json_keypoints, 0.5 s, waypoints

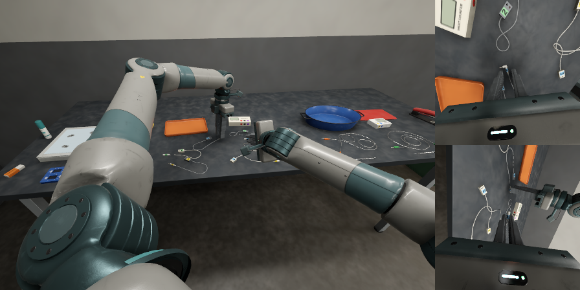R 597 435 964, 42 73 -53, 24 48 85, 7. L 609 629 878, -7 -2 -100, -17 -98 4, 24. Camera 112 70 1390, 52 60 -61, 76 -65 0
{"right": {"points": [546.0, 346.9, 1027.4, 593.6, 428.5, 952.2, 600.0, 441.3, 975.0]}, "left": {"points": [618.1, 631.3, 997.8, 605.3, 607.0, 879.0, 612.9, 650.2, 877.4]}}

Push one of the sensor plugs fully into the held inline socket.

{"right": {"points": [545.4, 346.5, 1027.3, 594.0, 429.8, 955.1, 598.8, 439.5, 972.5]}, "left": {"points": [618.2, 631.6, 982.9, 605.6, 607.3, 864.0, 613.2, 650.5, 862.5]}}
